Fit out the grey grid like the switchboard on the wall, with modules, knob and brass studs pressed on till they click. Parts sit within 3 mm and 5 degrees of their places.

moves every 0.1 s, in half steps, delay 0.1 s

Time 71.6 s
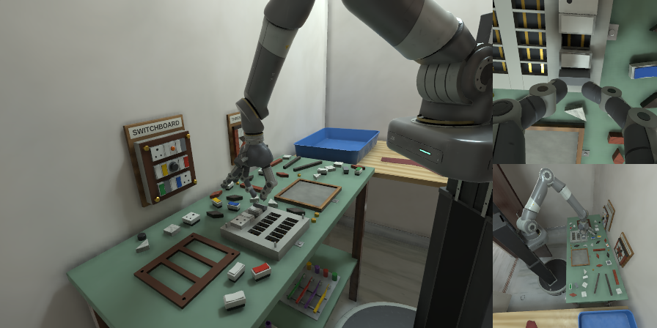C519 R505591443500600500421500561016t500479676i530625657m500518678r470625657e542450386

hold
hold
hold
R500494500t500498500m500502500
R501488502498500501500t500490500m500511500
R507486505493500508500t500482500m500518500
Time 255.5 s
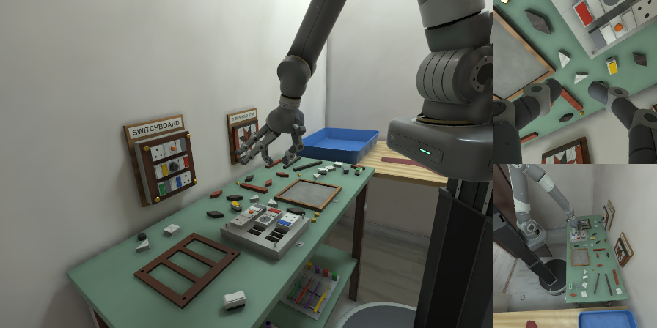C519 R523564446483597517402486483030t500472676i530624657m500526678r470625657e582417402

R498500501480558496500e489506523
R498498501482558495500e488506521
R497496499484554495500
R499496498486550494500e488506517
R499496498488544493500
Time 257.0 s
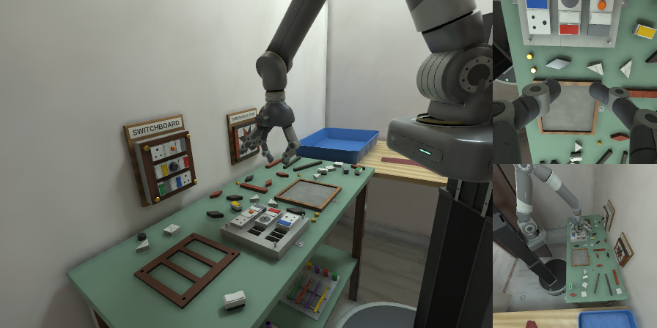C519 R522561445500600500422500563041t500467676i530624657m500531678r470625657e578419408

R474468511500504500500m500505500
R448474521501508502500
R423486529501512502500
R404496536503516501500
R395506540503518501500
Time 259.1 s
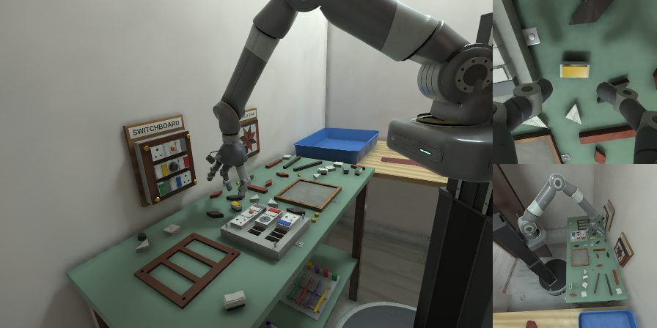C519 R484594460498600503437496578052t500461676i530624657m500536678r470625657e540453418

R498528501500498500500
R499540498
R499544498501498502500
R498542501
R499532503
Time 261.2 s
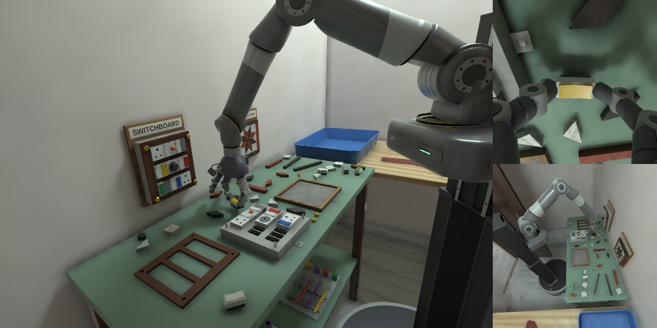C519 R484602460497600503436496577039t500468675i530613666m500531677r470613666e538457419

R505426488500498500500i500492505r500492505
R519434457499494498500i500492505m500481495r500493504
R533450426499490498500i500492505r500493504
R539472407500486500500i500492505r500493504
R543488401500486500500i500492504r500494503
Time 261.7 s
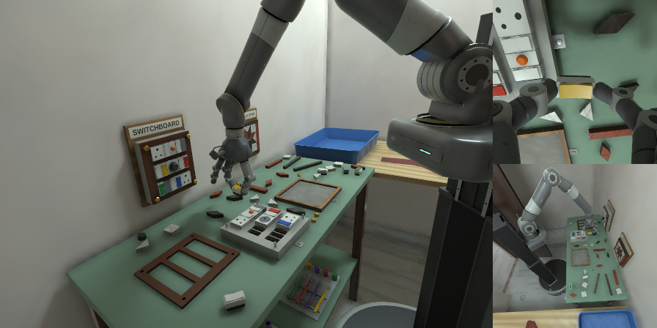C519 R490587445496600503431495572039t500468676i530601673m500531678r470602673e548442410

R544498398499486498500
R542502399499486498500r500497501
R538506410499486498500i500497501r500496501
R535512425499488498500
R524524448500492500500
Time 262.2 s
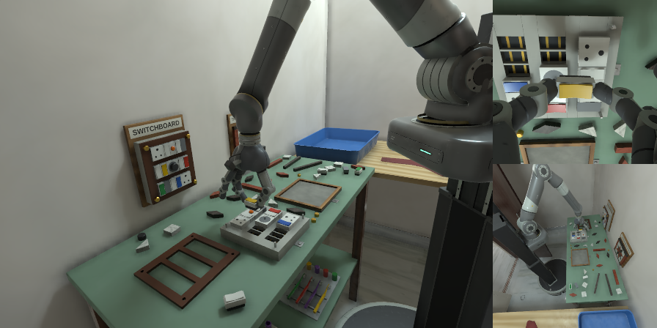C519 R501588420496600502422496562039t500468676i530595676m500531678r470595676e554436398

R514532469
R505528487
R501520497
hold
hold
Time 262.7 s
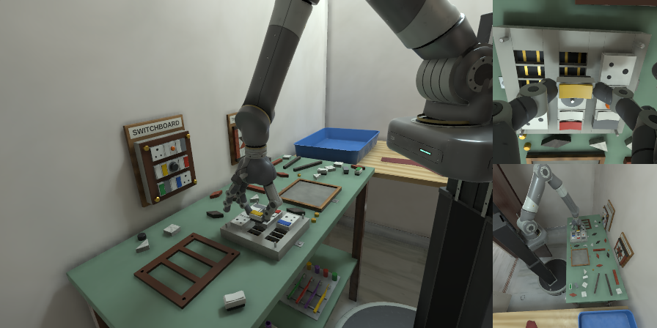C519 R503594416496600502421495561039t500468676i530594676m500531678r470595676e551439397

hold
hold
R500502500
R502506499500498500500
R502512499
R502516499
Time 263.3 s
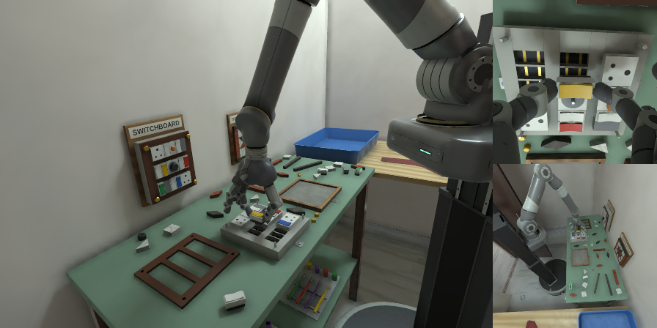C519 R503595415496600502421496561039t500468676i530594676m500531678r470595676e550439397

R500522500
R500524500
R500522500
R500518500
R500514500
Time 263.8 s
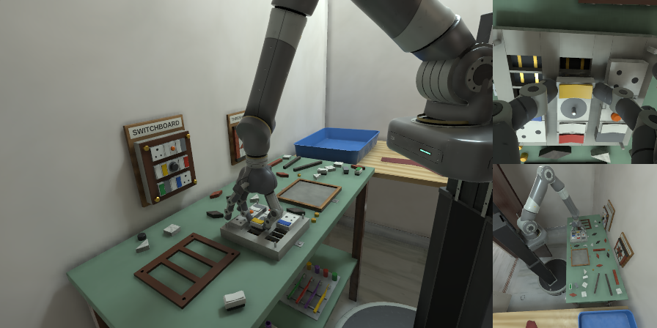C519 R503601415496600502421495561039t500468676i530594676m500531677r470595676e547443398

R500510500
hold
hold
R500504500t500506498m500491498
Rt500499500m500499500
R500502500t500498500m500501500
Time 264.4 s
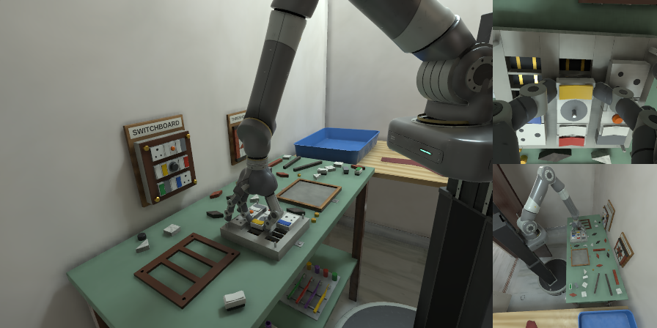C519 R503601415496600502421495561040t500468676i530594676m500531677r470595676e546443398

Rt500497500m500503500
R500500500t500497500m500504500
R502498499t500497500i500502499r500502499
R500494500
R500488500m500503501
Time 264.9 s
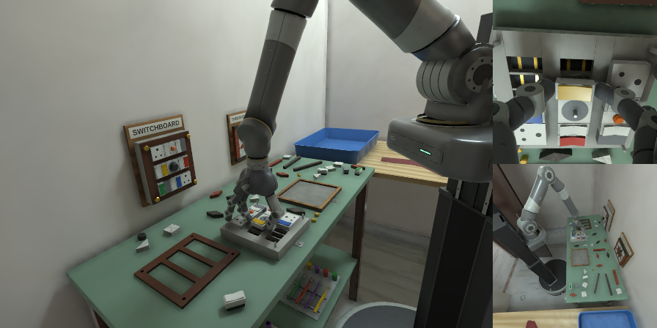C519 R504601415496600502421495561047t500464676i530595676m500534677r470595675e547443398

R500478500i500503499m500501501r500503499
R500472500499500498500i500514492r500515492
R497478504497500495500i500520488r500520489
R495486504496500493500i500520488r500519488
R495494504497500495500i500516489r500514490
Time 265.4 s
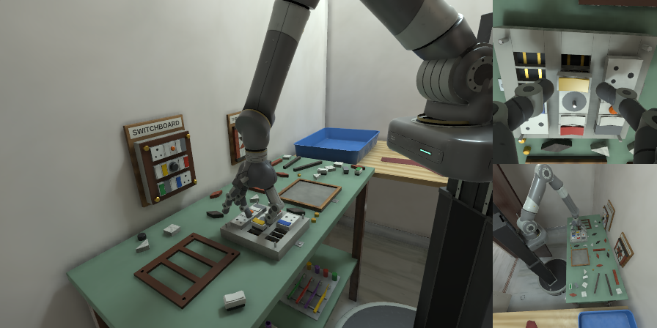C519 R503596415498600501421498561049t500463676i530610668m500535678r470612667e549440398

Rt500499500i500510492r500509493
Rr500506495
Ri500505496r500503497
Rt500504500m500496500r500501499
R500502500t500512500m500488500r500502498
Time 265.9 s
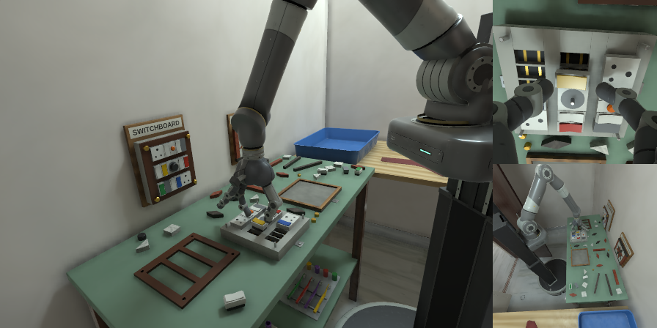C519 R503595416500600500421500561050t500462676i530622660m500535678r470622660e549440398

Rm500488500
R500502500t500512500m500488500
R500502500t500505500m500497500
R500502500t500511497i500497502m500484494r500501499
R500502500t500503500i500499500m500497500r500503497
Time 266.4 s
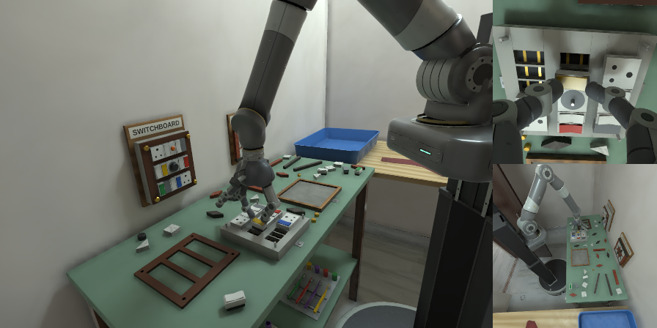C519 R503596416500600500421500561023t500475676i530625657m500522678r470622660e549441398

R500502500t500504501i500501500m500497501
R502502499t500501500i500501500m500498500r500503497
R500502500t500504499i500498502m500494498r500502498
R500504500t500506498i500495505m500491497r500500499
Ri500493505m500491497r500499500
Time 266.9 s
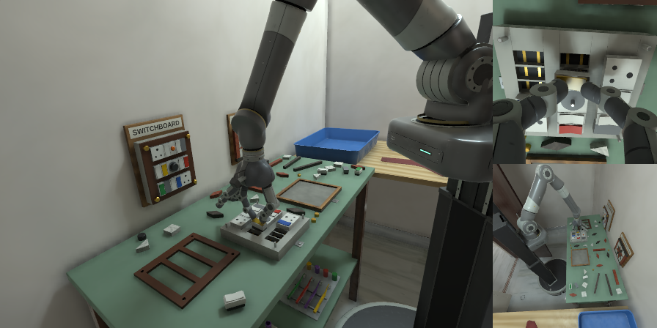C519 R503596416500600500421499561012t500481675i530623658m500516677r470620661e549441399

R502504499t500505498i500494505m500491497
R504508498499502498500t500504499m500490497r500501499
R503510496t500504499i500494504m500490497r500502498
R505516496i500494504m500488496r500502498
R505524496t500503499i500494504m500488496r500501499
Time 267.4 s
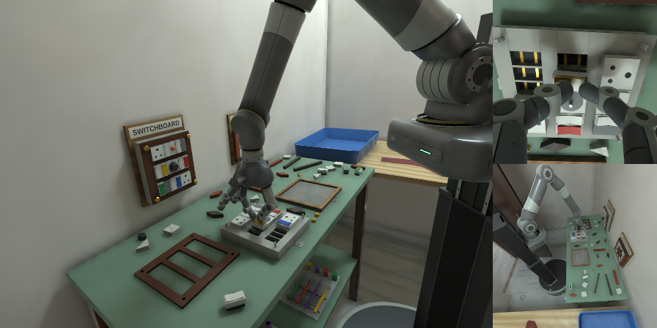C519 R502597416500600501421499561003t500487673i530614665m500513676r470613667e548442399

R506530495t500503499i500492505m500488496r500501499
R508532494t500501500i500492505m500491497r500499500
R508534494t500499501i500492505m500492498r500499500
R506528495i500492505m500491497
R506528495t500497502i500492504m500490497r500503498
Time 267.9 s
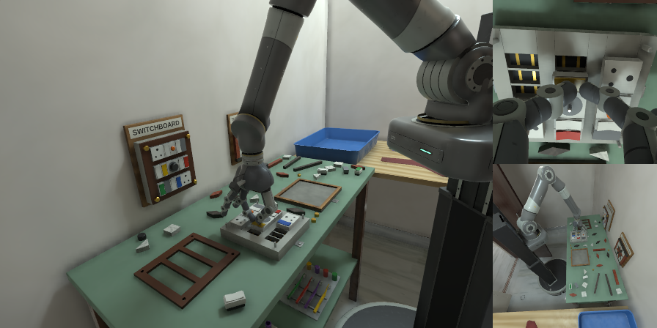C519 R502599416499600501421499561002t500490671i530604672m500516677r470605672e546443399

Rt500498502m500488496r500504497
Rt500500501m500486495r500504497
Rt500502500i500497501m500482493
Ri500499500r500506496
R508520494t500495502i500507497m500491496r500506496
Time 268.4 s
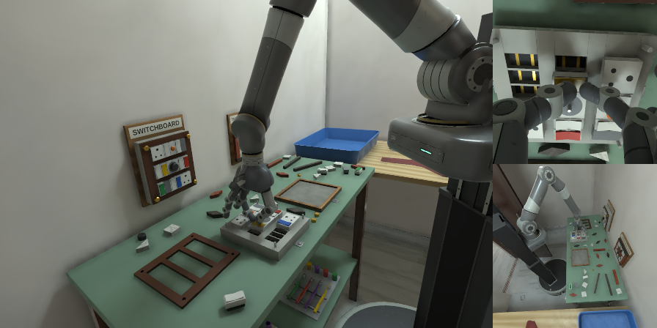C519 R502599416499600501421499561002t500490671i530596676m500515676r470602674e546443399

R508512494t500482504i500520489m500508500r500512492
R508492494t500473505i500522487m500520502r500518487
R506468490499498498500t500470505i500522484m500523502
R497446481498492501500t500476503i500512490m500517502r500510492
R491440464498484501500t500490501i500508493m500507500r500505496
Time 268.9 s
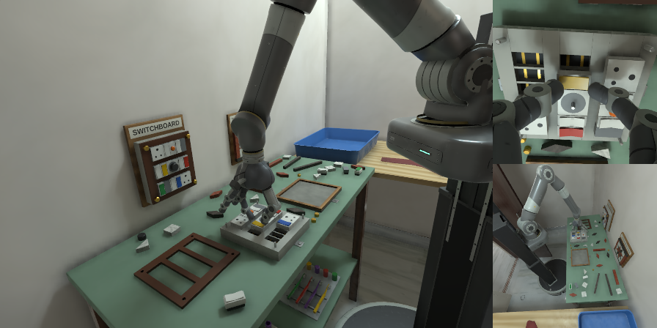C519 R503594415500600500420500560043t500467675i530620661m500533678r470619662e551439398

R484456436500472500500t500497500i500503497r500505495
R478476410501460502500t500501500
R475492399501456502500
R475498399501456502500
R475500399501454502500
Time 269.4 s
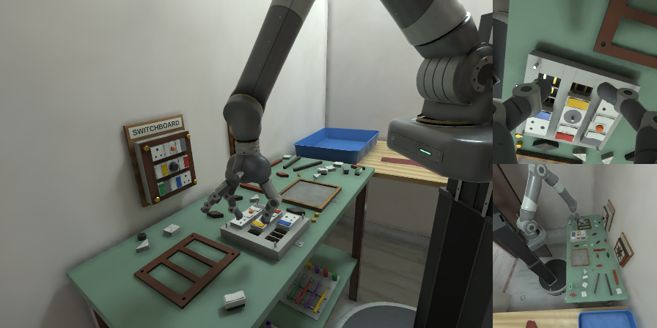C519 R497586393498600500405499531053t500461676i530624657m500537678r470624657e555436388

R475500399499454503500
R477502398499456503500
R478504401501458502500
R479508412501462502500
R481514425499466503500
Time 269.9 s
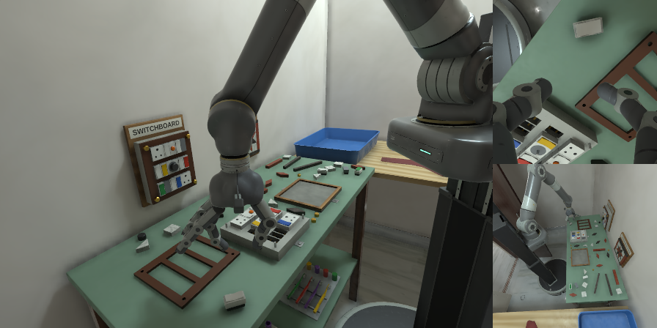C519 R491586366497600500401497489053t500461676i530624657m500537678r470625657e553441377

R487526451498478501500
R494534474498488501500
R497530490
R499520498
R500508500
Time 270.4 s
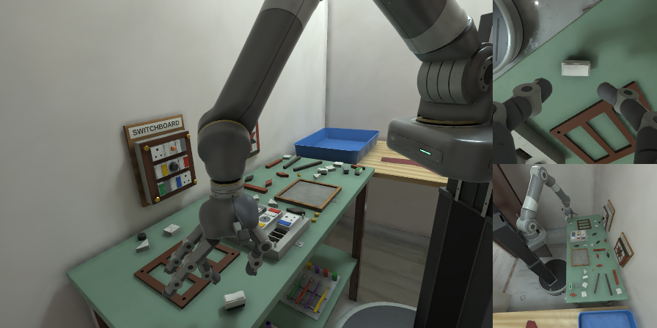C519 R488594356497600499404496474053t500461676i530624657m500537678r470625657e549447374

hold
hold
R500506500
R498516501
R497528499500498500500
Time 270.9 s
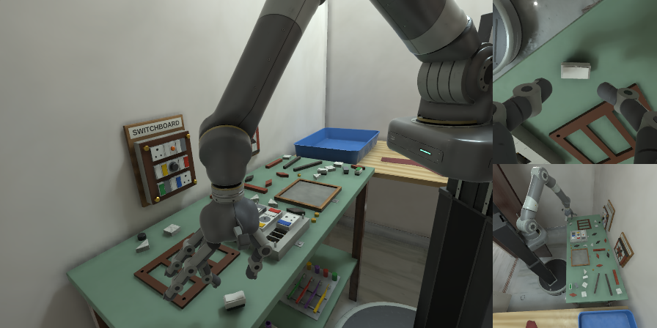C519 R488596356496600499404496474053t500461676i530624657m500537678r470625657e548448374

R496538497
R497544499
R498544501
R500532500
R499518498
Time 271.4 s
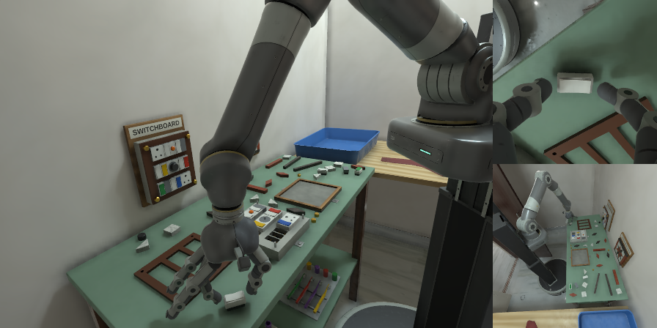C519 R487607355496600499404496473053t500461676i530624657m500537678r470625657e543455373

R500508500
hold
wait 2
Rt500504500m500496500
Rt500507500m500494500
Rt500503499i500499501m500495499r500499502
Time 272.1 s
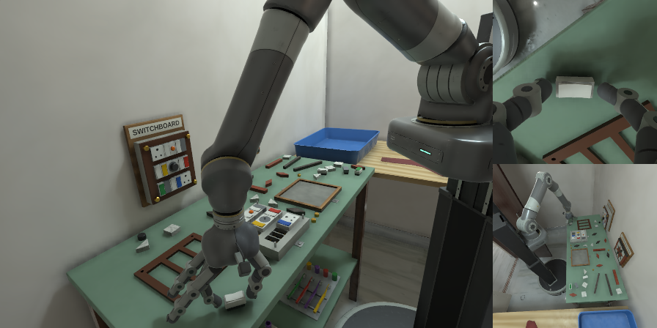C519 R487608355496600498404496473050t500462676i530624657m500535678r470625657e542456373

Rt500502500i500501500m500498500r500500501
Rt500504500m500496500
hold
Rt500499500m500500501
Rt500503499i500497503m500493498r500500499
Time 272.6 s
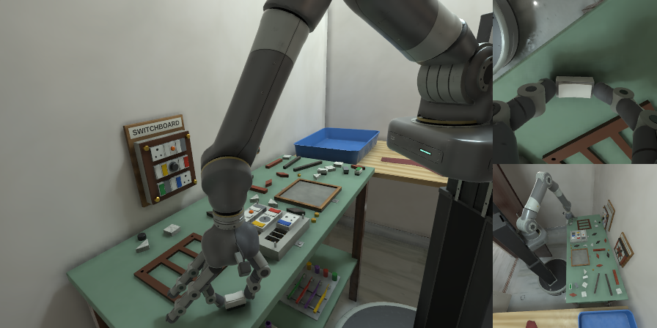C519 R487608355496600498404496473042t500466676i530625656m500532678r470623659e543456373

R498502501t500508498i500493506m500485496r500497503
Rt500512497i500493506m500481494r500493506
R501500502t500512497i500492506m500483495r500492506
Rt500514497i500492506m500482495r500491506
R500502500i500492506r500493505
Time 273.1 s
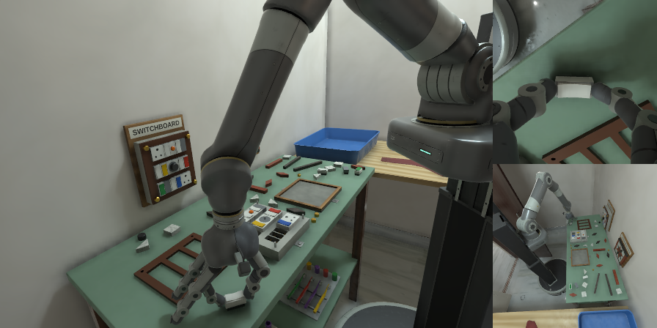C519 R487608356496600499404496473039t500467676i530616664m500530677r470613667e542456373

R500504500i500492505r500492505
Ri500492505r500492505
R500496500i500492505
R500488500i500492505r500494503
R500470500i500492505r500495502
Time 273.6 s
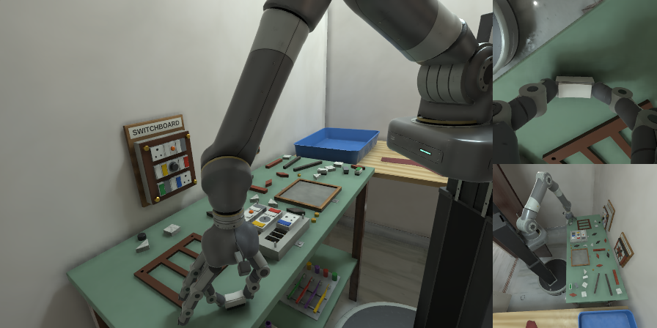C519 R487607356496600499404496473039t500468676i530604672m500530678r470603673e543455373

R503452501
R503434505m500481494r500495502
R504424513502506499500i500499500r500495502
R510434544502522499500
R517452576499538498500
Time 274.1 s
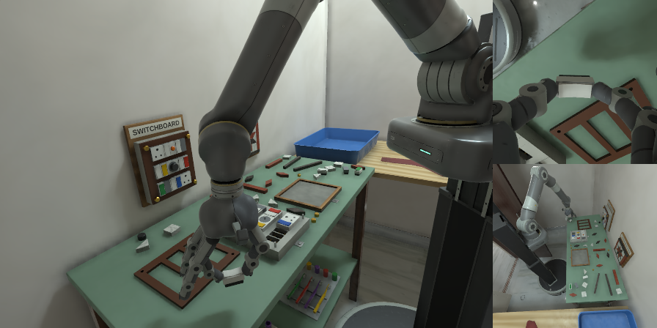C519 R489590360496600499402496480039t500468676i530598675m500530678r470595676e551443376

R518474596499546498500i500498501
R520490599499548498500
R522500599500548500500
R522500599502548499500
R521500601502548499500
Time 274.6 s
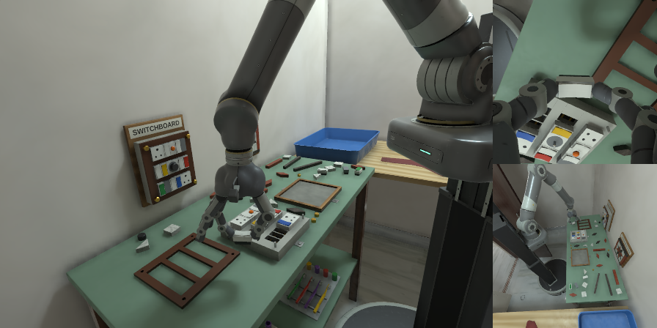C519 R495586387496600501404496526039t500468676i530596676m500530678r470595676e555437386

R519502598500546500500
R519506589500542500500
R516512574502536499500
R512524552502526499500
R506532530500514500500
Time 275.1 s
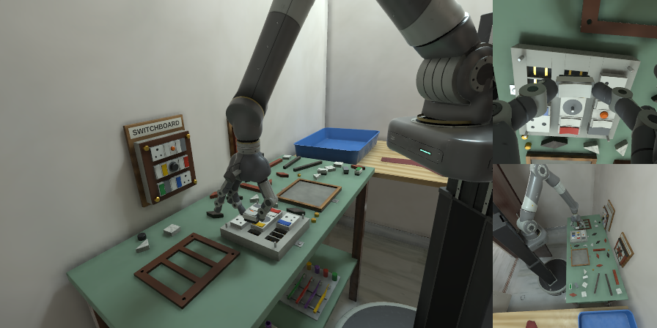C519 R499589409497600502420496559039t500468676i530596676m500530678r470595676e553437394

R503526514500506500500
R502518504
R500508500
hold
R500500500
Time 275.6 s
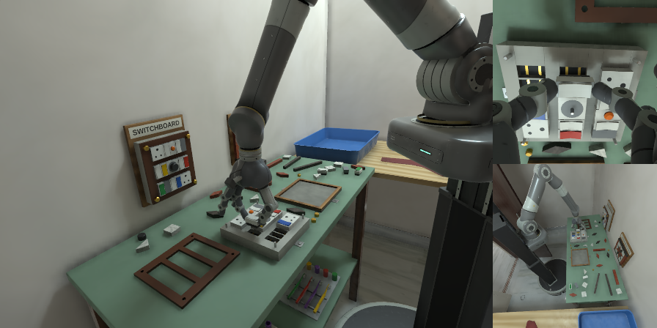C519 R500594411497600502421496561039t500468676i530596676m500530678r470595676e550440395

hold
hold
R500502500501500502500
R500506500
R502512499
R500516500501500502500
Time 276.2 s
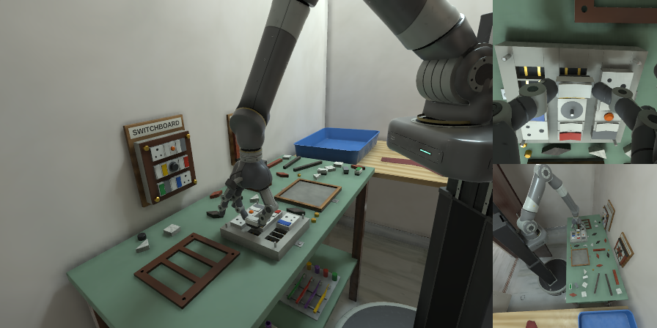C519 R500595411496600502421495561039t500468676i530596676m500530678r470595676e549440395

R500520500
R502524499
R500522500
R500518500
R500512500
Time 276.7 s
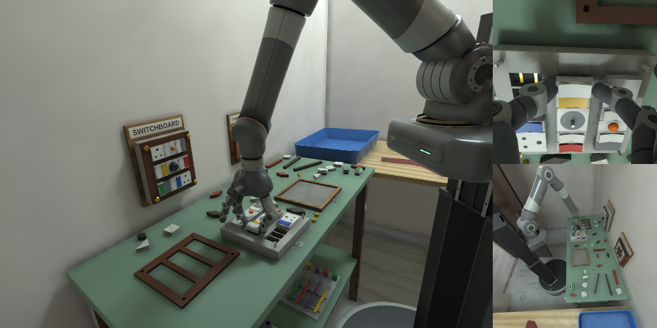C519 R500601411496600503421495561039t500468676i530596676m500530677r470595676e546444395

R500512500
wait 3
R501506502t500506499m500490498
R501504502t500499500m500499500
R501502502t500498500m500501500
Rt500497500m500502500
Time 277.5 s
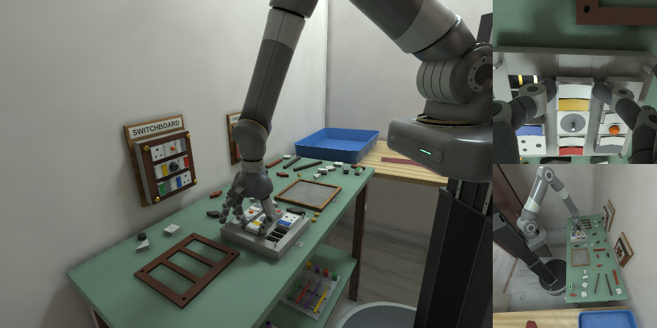C519 R500601411495600503421495561041t500466676i530596676m500531677r470595676e546444396

Rt500497500m500503500
R502498499
R502494499m500504501
R501488502
R500478500t500499500i500509495r500510495
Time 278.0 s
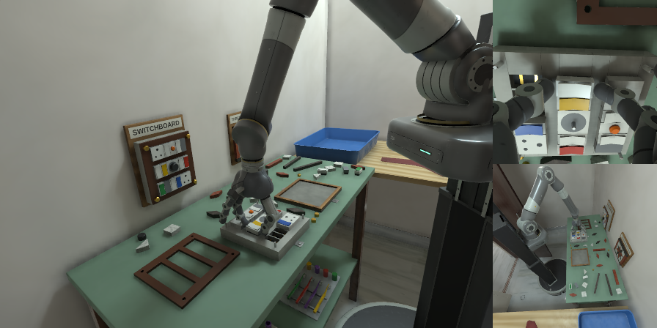C519 R500600411495600503421495561047t500463676i530596676m500534678r470595676e547443395

R498472501499500498500i500517490r500517491
R498478501497500495500i500517490r500517491
R496486502496500491500i500516489r500516489
Ri500513490r500514489
Ri500510492r500511491
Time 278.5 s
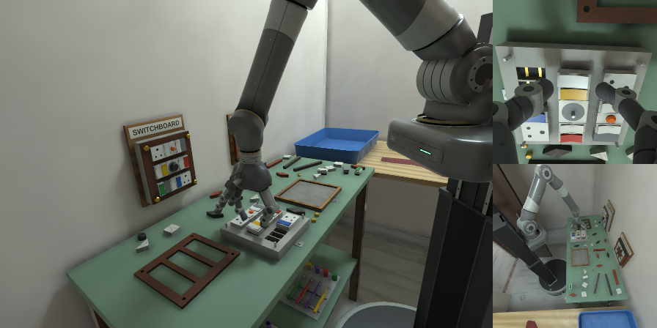C519 R499595411499600501421499561049t500463676i530616664m500535678r470614665e549441396

R500500500i500507494r500508494
hold
Rt500504500m500496500
Rt500512500m500488500
R500502500
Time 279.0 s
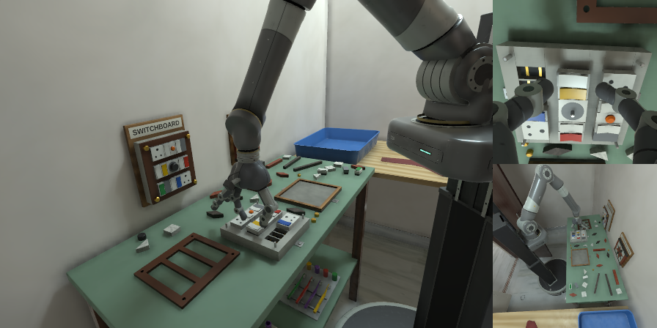C519 R499595411500600501421499561046t500464676i530624657m500533678r470625657e548441396

Rt500512500m500488500
R500502500t500501500m500499500
R500502500t500511496i500497503m500483494r500498502
R500502500t500503500i500501500m500497500r500500499
R500502500t500504501m500497501
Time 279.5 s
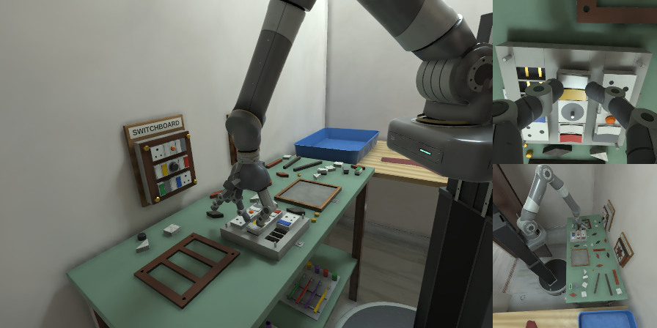C519 R499596411500600501421499561016t500477675i530624658m500517676r470624658e548442396

R500502500t500501502i500501499m500503503r500501499
R500502500t500506498i500499500m500490497r500502498
R500502500t500521491i500497503m500467484r500500499
R500502500t500501500i500503497m500501500r500505496
R501504502r500503497
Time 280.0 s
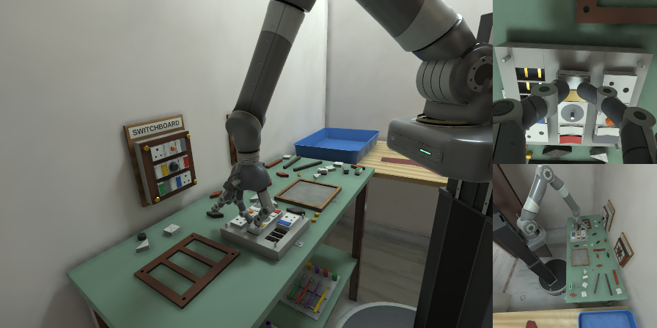C519 R499596411500600501421499561000t500486673i530621661m500504673r470619662e548442396

R501504502i500504497r500506494
R500506500
R500512500m500503501r500503497
R500520500t500498501r500503497
R499526498497498499500m500505503r500503497
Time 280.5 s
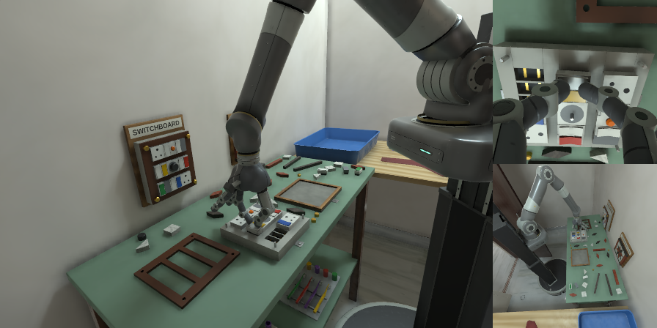C519 R499597411500600501421499561009t500481675i530624657m500514676r470619662e547443396

R501530497r500506495
R501530497500500500500t500501500m500499500
R499532498t500505499i500497503m500491497r500503498
Rt500509497i500493506m500485494r500495504
Rt500513496i500490508m500479491r500491507
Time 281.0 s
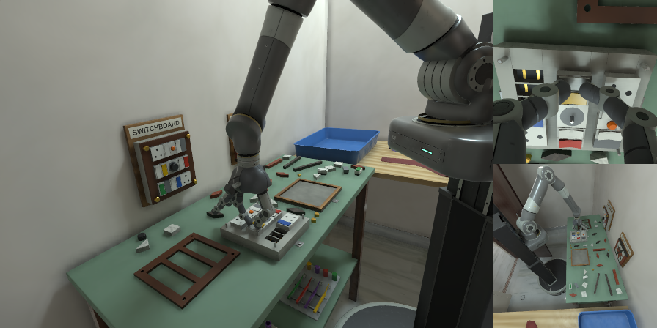C519 R500599411501600499421501561004t500485673i530623659m500512676r470622659e546444397

Rt500512496i500491507m500483491
R493526504t500493505i500507494m500511505r500507494
Rt500486506m500516505
R493518504t500474506i500509492m500524504
R495510503t500464505m500531503
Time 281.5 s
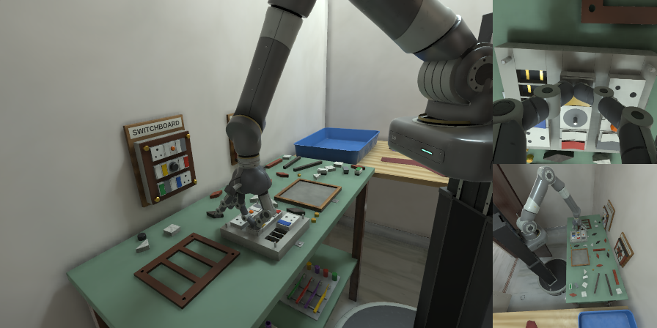C519 R500599411501600499421501561003t500485672i530623659m500511675r470623659e546444397

R499490498t500462504m500532503
R507468496t500467503i500501499m500520501
R514442515t500496499m500504500
R527440538501498502500t500508499m500496500
R544458567500496500500t500512499
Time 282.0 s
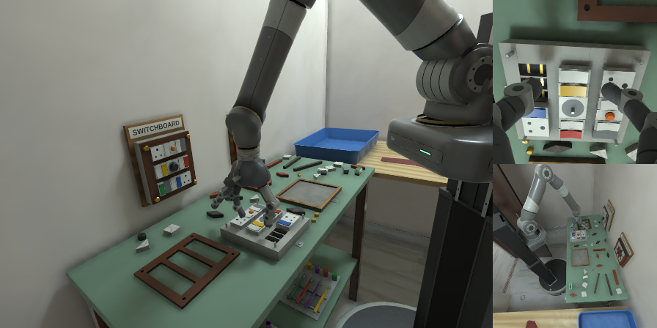C519 R501590414500600500421500561067t500451676i530625657m500541678r470624657e553436398

R558480585500496500500
R566494594500496500500m500498500
R569498595500496500500
R569500595500494500500
R567500596502494499500
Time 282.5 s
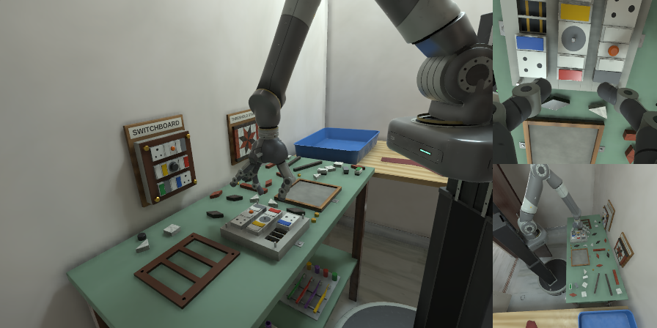C519 R518586438499600500418499557053t500460676i530625657m500537678r470624657e562430416

R567500596502496499500
R568502594500496500500
R569502595500496500500
R567500596503496501500
R566500594503496501500
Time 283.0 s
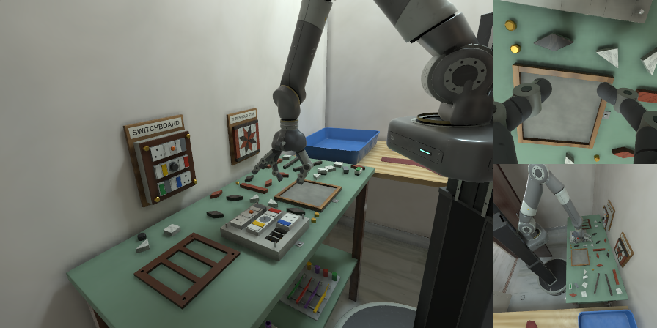C519 R537586464498600500415498553053t500461676i530625657m500537678r470624657e571429433

R566500594502494499500
R567500596500494500500
R568500598500496500500
R569500595502496499500
R568500594503496501500
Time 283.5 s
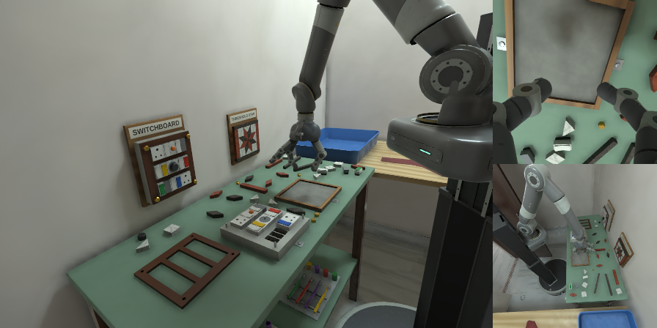C519 R556586491498600500413498549053t500461676i530625657m500537678r470624657e582431450

R566500594501496502500
R567500596501496502500
R568500594502496499500
R565502591502496499500
R558506583503496501500
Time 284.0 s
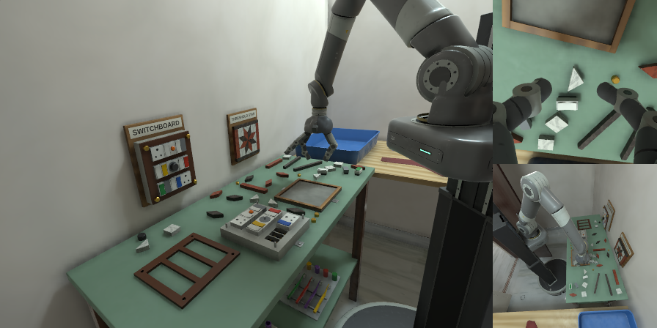C519 R575586517497600501411497545053t500461676i530625657m500537678r470624657e594436464

R550514571503496501500
R535526548
R517534525
R504530509e492522520
R501522502e491514509
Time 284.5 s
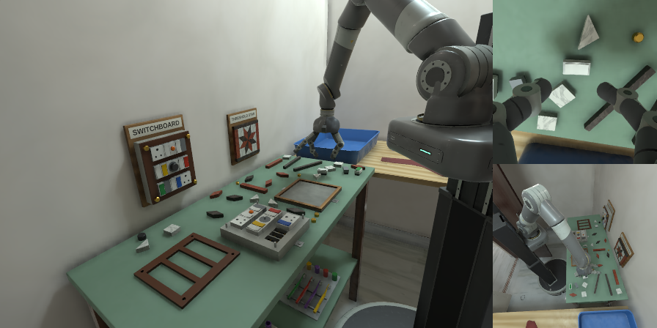C519 R585592531496600501410496543053t500461676i530625657m500537678r470624657e598444473

Re495506504
R499502498500500500500
hold
hold
R499506498
